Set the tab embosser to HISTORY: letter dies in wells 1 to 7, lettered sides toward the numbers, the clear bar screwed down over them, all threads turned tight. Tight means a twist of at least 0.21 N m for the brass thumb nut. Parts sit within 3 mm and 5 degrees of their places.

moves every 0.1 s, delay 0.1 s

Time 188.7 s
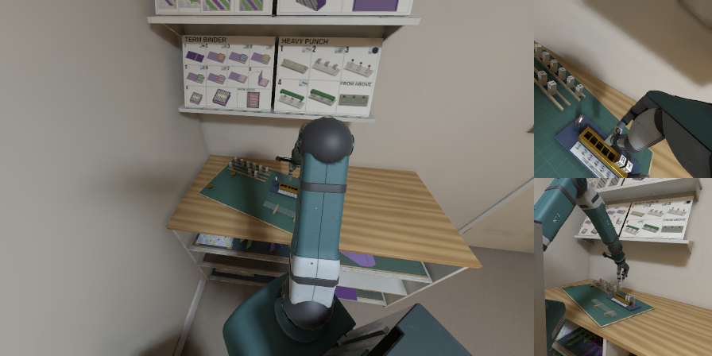C543 R534656421485599504533501594004t515533624i516559625m507545563e528548324 E470543

R517528496
R508522498500501500500
R504515499500501500500
R502507499
hold
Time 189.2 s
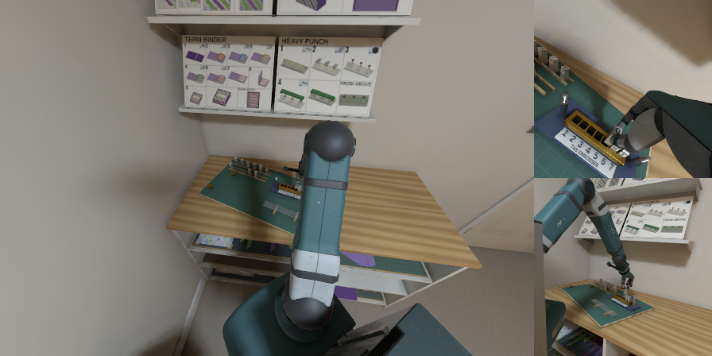C543 R540668419484599504538502593004t515533624i516559625m507545563e531552329 E470543

R500500500
hold
hold
R499502500501503502500
R499504501501505503500
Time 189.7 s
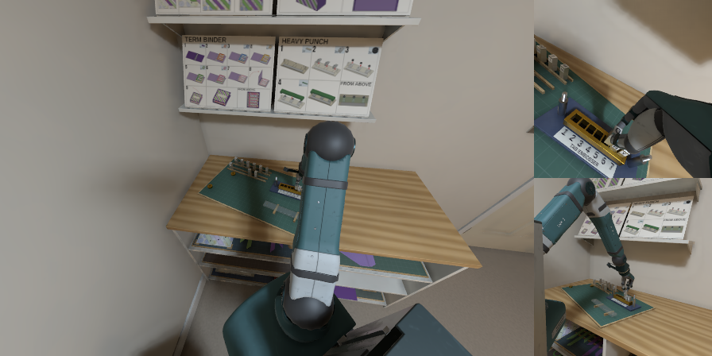C543 R540668419485599505538502593004t515533624i516559625m507545563e531552329 E470543

R499506501
R500506500500501501500
R501508500
R501511500
R501512500
